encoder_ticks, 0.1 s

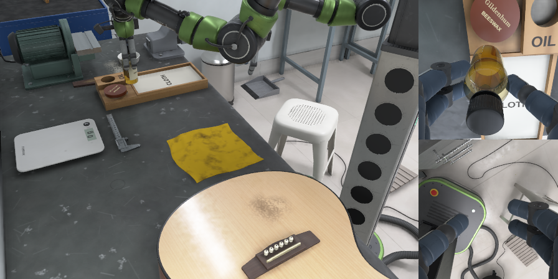R joints -28 -10 113 33 -101 88, 358 -29 73, 16 -6 -99, 56 -81 14, 40, tips 0 -29 146, 12 28 147, -12 28 147. L joints 12 18 89 30 -81 132, 616 276 135, -1 0 -100, 77 -63 -1, 32, tips 0 25 145, 12 -25 147, -12 -24 146. Torso joints 754. Base. Camera -212 1029 650, 46 -66 -60, -82 -57 0
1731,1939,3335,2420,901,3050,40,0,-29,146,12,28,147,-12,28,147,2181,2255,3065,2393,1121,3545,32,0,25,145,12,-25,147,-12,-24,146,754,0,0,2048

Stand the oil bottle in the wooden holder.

1731,1939,3335,2421,901,3050,40,0,-29,146,12,28,147,-12,28,147,2169,2362,2912,2378,1185,3553,18,0,10,140,12,-12,143,-12,-13,143,754,0,0,2048
